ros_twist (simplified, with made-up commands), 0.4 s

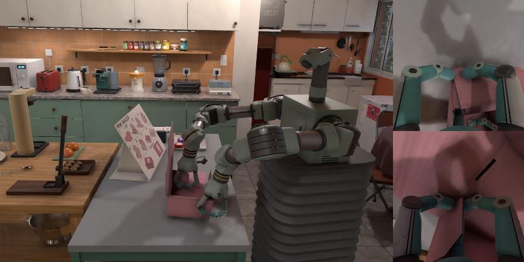R 532 -123 12, 15 -1 -99, 8 100 0, 11, tips 0 -16 130, 11 7 128, -10 6 128. L 479 119 20, 28 -2 -96, 86 45 25, 13, tips 0 15 129, 12 -9 128, -12 -8 127. Base. Camera 719 1150 693, -17 -93 -31, -98 18 2

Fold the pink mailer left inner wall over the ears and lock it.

right_twist: {linear: {x: 0.008, y: 0.089, z: 0.165}, angular: {x: -0.06, y: 0.23, z: 0.83}}
right_gripper: {position: 0.025}
right_thumb: {thumb_x: 0.000, thumb_y: -0.022, thumb_z: 0.015}
right_index: {index_x: 0.024, index_y: 0.013, index_z: 0.016}
right_middle: {middle_x: -0.024, middle_y: 0.015, middle_z: 0.018}
left_twist: {linear: {x: -0.003, y: -0.001, z: 0.002}, angular: {x: 0.00, y: 0.00, z: 0.00}}
left_gripper: {position: 0.000}
left_thumb: {thumb_x: 0.000, thumb_y: 0.003, thumb_z: 0.002}
left_index: {index_x: 0.008, index_y: -0.006, index_z: 0.016}
left_middle: {middle_x: 0.001, middle_y: 0.003, middle_z: -0.005}
cmd_vel: {linear: {x: 0.000, y: 0.000}, angular: {z: 0.000}}
